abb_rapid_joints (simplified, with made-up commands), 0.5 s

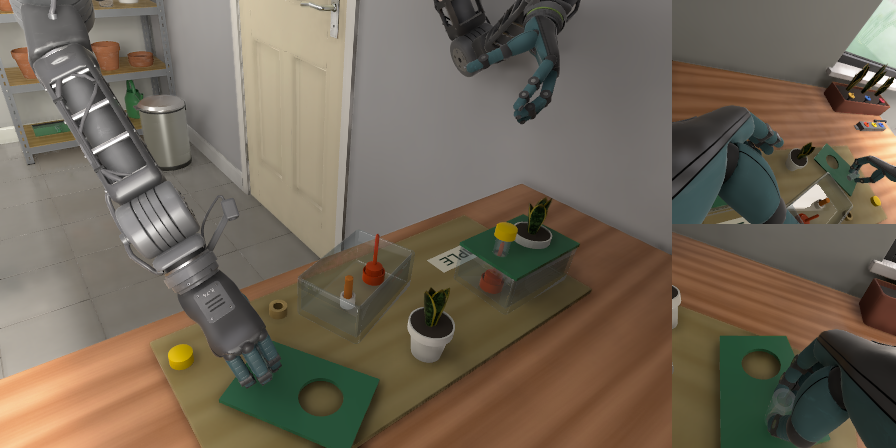R joints 41 63 -77 72 105 -15 -6, 546 -429 56, 0 31 -95, 100 -1 0, 17, tips 15 31 124, 21 64 125, 4 62 125, -12 58 122. L joints 19 22 -22 116 54 -75 57, 485 25 338, -25 -79 -57, -96 11 27, 96, tips 15 12 123, 21 -106 124, 4 -106 125, -13 -107 122. Torso joints 558. Camera 942 -614 541, -68 50 -54, 57 82 4
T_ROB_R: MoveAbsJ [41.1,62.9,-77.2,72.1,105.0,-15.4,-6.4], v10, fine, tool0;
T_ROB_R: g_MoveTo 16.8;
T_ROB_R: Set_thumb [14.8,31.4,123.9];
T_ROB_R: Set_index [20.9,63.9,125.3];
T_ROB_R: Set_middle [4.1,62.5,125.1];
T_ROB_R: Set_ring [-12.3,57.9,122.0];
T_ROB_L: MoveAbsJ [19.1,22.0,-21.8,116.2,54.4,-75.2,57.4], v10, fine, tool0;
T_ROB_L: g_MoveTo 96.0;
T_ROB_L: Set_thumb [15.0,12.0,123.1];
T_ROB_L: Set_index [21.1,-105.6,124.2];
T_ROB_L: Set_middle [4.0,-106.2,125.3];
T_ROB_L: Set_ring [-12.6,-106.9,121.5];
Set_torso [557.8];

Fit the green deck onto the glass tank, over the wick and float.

T_ROB_R: MoveAbsJ [41.4,62.8,-77.8,71.9,105.7,-15.2,-6.9], v80, fine, tool0;
T_ROB_R: g_MoveTo 1.8;
T_ROB_R: Set_thumb [17.2,53.6,115.7];
T_ROB_R: Set_index [20.1,49.0,120.4];
T_ROB_R: Set_middle [4.7,54.3,122.0];
T_ROB_R: Set_ring [-12.3,57.9,122.1];
T_ROB_L: MoveAbsJ [18.9,22.1,-21.8,116.1,54.3,-74.9,57.3], v80, fine, tool0;
Set_torso [589.0];
